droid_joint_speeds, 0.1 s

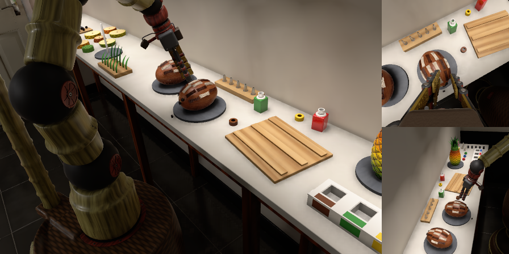R joints -22 -15 48 81 -20 59 76, 556 122 1032, 23 -23 -95, -70 -71 0, 30. Torso joints 119. Base. Camera -261 -564 1510, 63 54 -55, 59 -80 -11

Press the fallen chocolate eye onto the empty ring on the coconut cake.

[0.00, 0.01, 0.00, -0.01, 0.00, 0.00, 0.00, 0.77, 0.000, -0.046, -0.277, 0.45]
